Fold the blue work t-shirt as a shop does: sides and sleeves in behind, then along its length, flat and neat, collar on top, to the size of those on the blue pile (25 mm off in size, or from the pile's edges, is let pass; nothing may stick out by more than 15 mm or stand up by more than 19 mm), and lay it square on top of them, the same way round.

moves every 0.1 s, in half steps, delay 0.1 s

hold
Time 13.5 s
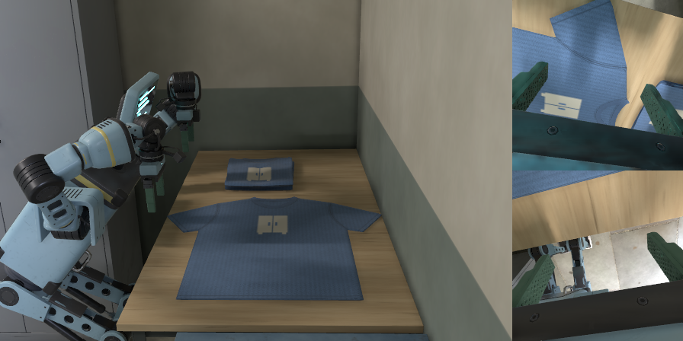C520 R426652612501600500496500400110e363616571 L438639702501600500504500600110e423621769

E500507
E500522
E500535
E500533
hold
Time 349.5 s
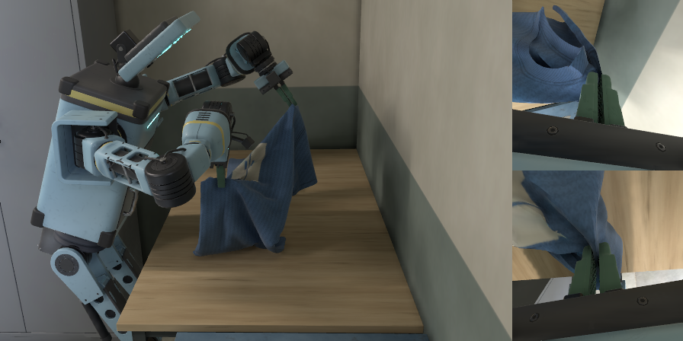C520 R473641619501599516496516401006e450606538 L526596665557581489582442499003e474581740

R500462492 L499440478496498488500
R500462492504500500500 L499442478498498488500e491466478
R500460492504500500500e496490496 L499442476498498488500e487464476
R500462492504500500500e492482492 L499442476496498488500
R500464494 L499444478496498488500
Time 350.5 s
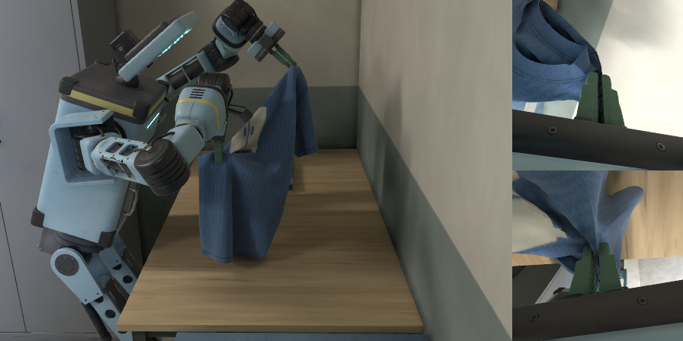C520 R472620614501597522496522403006e446598536 L525564652573567487568427506003e469565726

R500460492504500500500 L499440478496498486500
R500462492504500500500 L499442478496498486500
R500462494504500500500 L499442478498498488500
R500472494 L499454482498498492500
R500486498 L500478492
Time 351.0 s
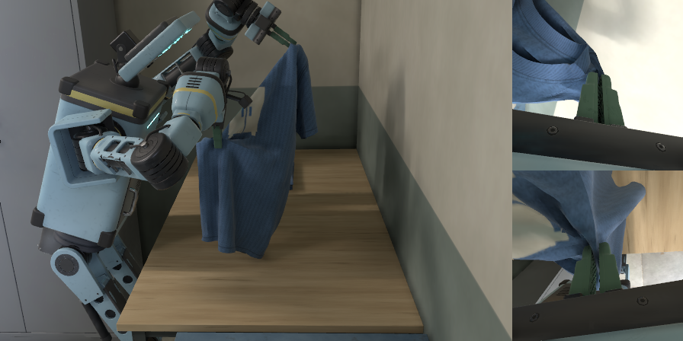C520 R472610612501597526496526403006e445594535 L525548646581558487559420509003e464558717

L500496500
hold
R500500500
hold
R500500498502500500500
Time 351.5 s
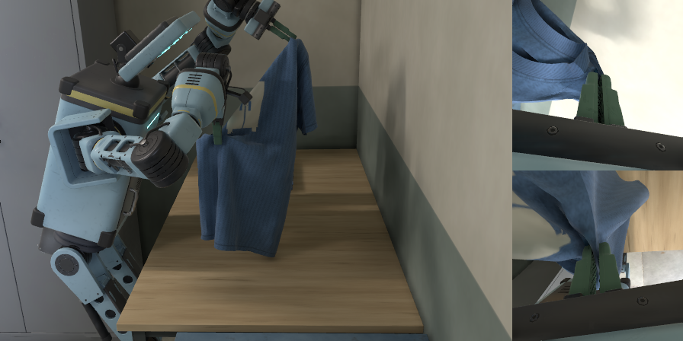C520 R472608612501597526496526403006e445593536 L525546645582556487558419510003e463557716

R500500500
hold
hold
hold
hold
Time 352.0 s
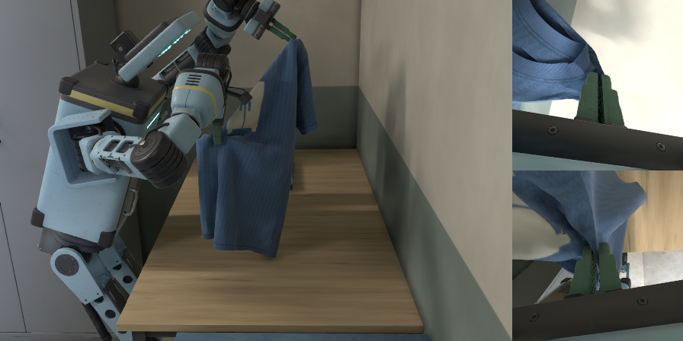C520 R472608612501596527496527404006e445594535 L525546645582556487558419510003e463557716

R500498502
hold
hold
hold
hold
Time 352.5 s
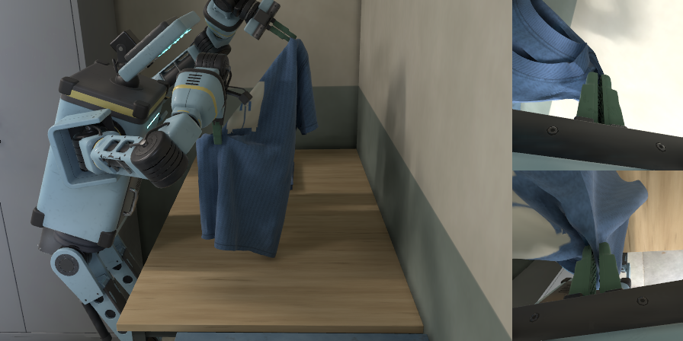C520 R472608612501596527496527404006e445594536 L525546645582556487558419510003e463557716

hold
hold
hold
hold
hold
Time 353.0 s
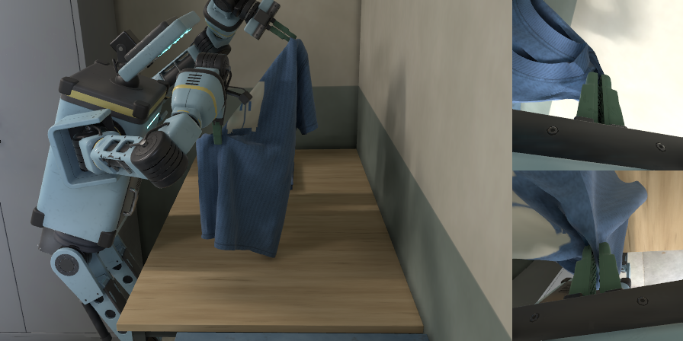C520 R472608612501596527496527404006e445594536 L525546645582556487558419510003e463557716

hold
hold
hold
hold
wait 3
R496508510 L498506512
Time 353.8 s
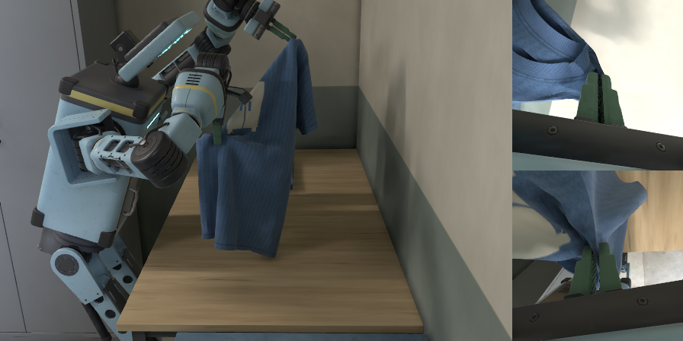C520 R472608612501596527496527404006e445594536 L525546645582556487558419510003e463557716

R495516522498500500500 L497512522502500502500
R495518528 L497516528e505504532
R497516528 L495516528e503502534
R495516526498500500500 L495516528502500502500
R495516526 L495516526
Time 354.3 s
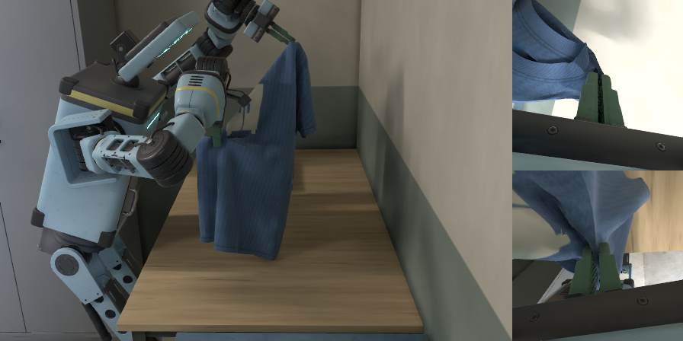C520 R471611617501597526496526403006e448594538 L524549651581557487558419510003e464558722

R495516526 L495514526502500502500
R495518526498500500500e512496514 L495516526502500504500
R495518526 L495516526
R495516526 L495518526
R495518526498500500500 L495518526502500502500
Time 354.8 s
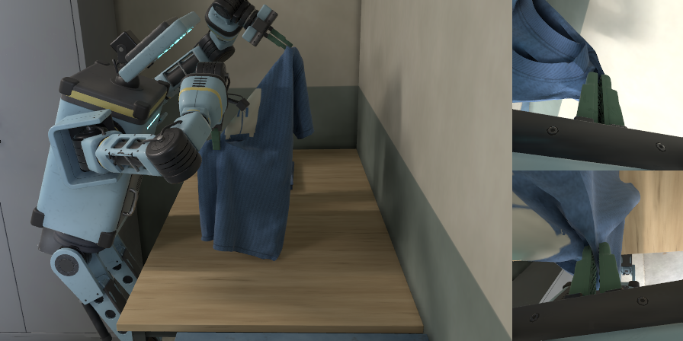C520 R470616625501597524496524403006e453594542 L523553658580559488560421508003e465560730

R497518528 L495518526502502504500
R497526532498500500500 L497526532502502506500
R499538536496500500500 L499538538502500506500
R501544538 L499542540502500508500
R501542540498500500500 L499542540502500508500
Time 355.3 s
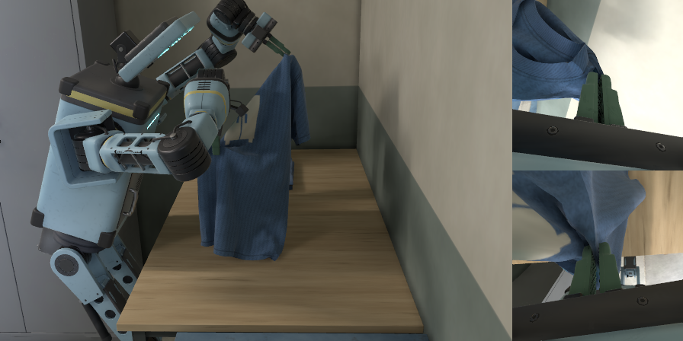C520 R469623633501598521496521402006e458595549 L522560666577563489563423506003e467565739

R499542540496500500500 L499542538502500508500
R499542538 L499542538502500508500
R499542538498500500500 L499542540502500508500
R499542538496500498500 L497542538502500508500e497522538
R499544540 L497542538502500508500e493516538
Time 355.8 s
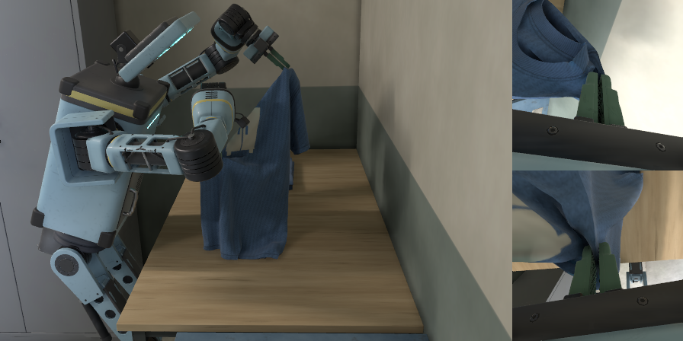C520 R469635644500598518496518402006e465599558 L522572677572568490569428504003e468572749

R499544540498500500500 L497544540502500510500
R499544540496500500500 L499544540502502510500
R499544538 L501544538502502508500
R501542540498500500500 L499540538502500508500
R501542538496500500500 L497542538502500508500
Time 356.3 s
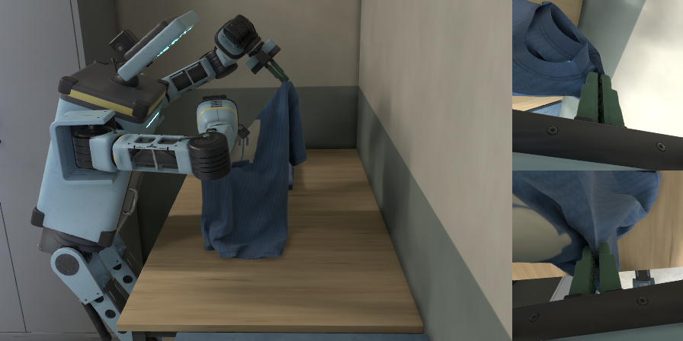C520 R469647655501599515496515401006e470604570 L521584687567574491575433502003e466578759

R499542538 L497542540504500508500
R499542540498500500500 L499542540504500508500
R499542540496500500500 L499542540502500508500
R501542538 L499542538502500508500
R501542538498500500500e507514544 L497542540502500508500
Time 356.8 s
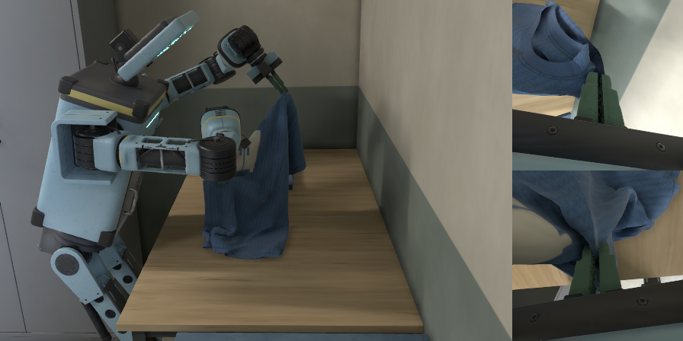C520 R469659666500599511496511401006e473610582 L521595698561579493579439500003e464585768

R499542538496500500500 L497542538502502508500
R499542540 L497542538502502508500
R499542540498500500500 L499540540502500508500e481514529
R499544538496500500500 L499542540502500508500
R499544538 L497542540502500508500
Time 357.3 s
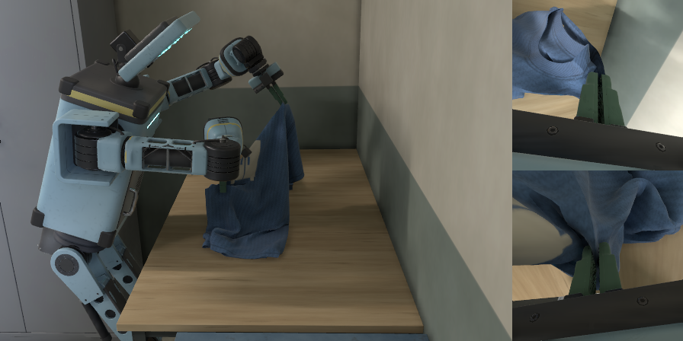C520 R468670676500600509497509400006e475615594 L521607709555584494584445499003e459591776

R501542540496500498500 L497542540502500510500
R501542540 L499542540502500510500
R499542540496500500500 L499542538502500508500
R499542538 L499542538504500508500
R499542538498500500500e490514548 L497542540504502508500
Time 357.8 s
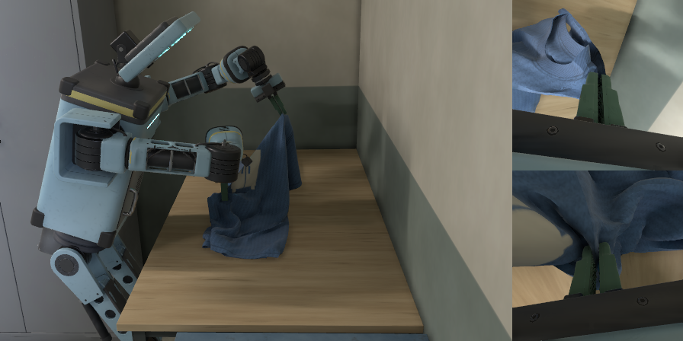C520 R468682687500600505496505400006e473621607 L520618719548588496588452498003e454597783

R499544540496500500500 L497542540502502508500
R501542540 L497542540502500508500
R499544540498500498500 L499542540502500508500
R499542538496500498500 L499540538502500508500
R499538536 L497538536502500508500
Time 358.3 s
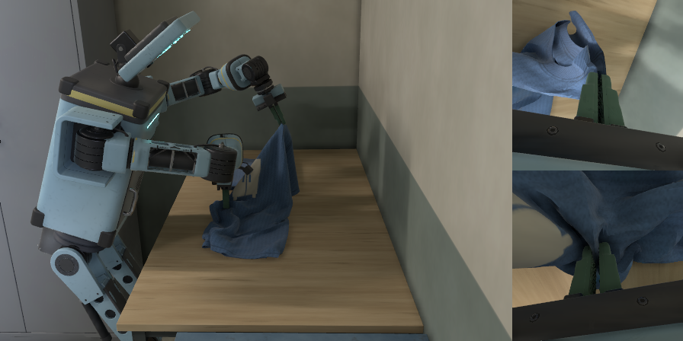C520 R468694698500600502496502400006e470627620 L520630730541591498591459495003e449602788

R501524524 L499524522
R500508508500500500500 L500508508
hold
R500500498
hold
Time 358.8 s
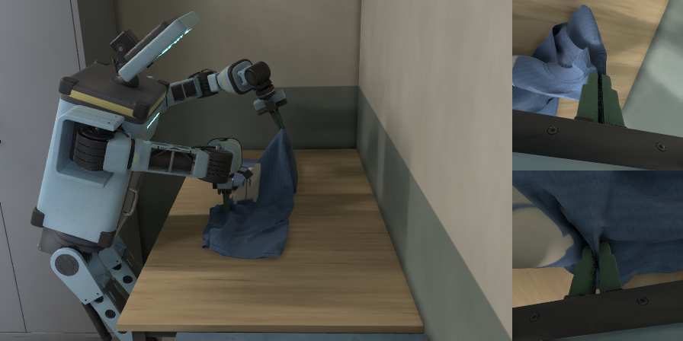C520 R468699703500600500497500400006e467629626 L520635735538593498592462495003e447604790

hold
hold
hold
hold
hold
